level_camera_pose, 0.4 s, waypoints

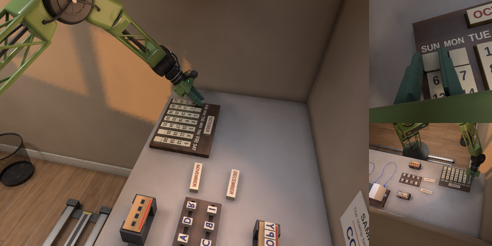R 78 664 932, 69 70 -17, -23 0 -97, 25. Base. Camera 702, 0 64 77, 100 0 0
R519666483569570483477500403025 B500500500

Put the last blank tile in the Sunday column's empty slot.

R519668483569570483477500403014
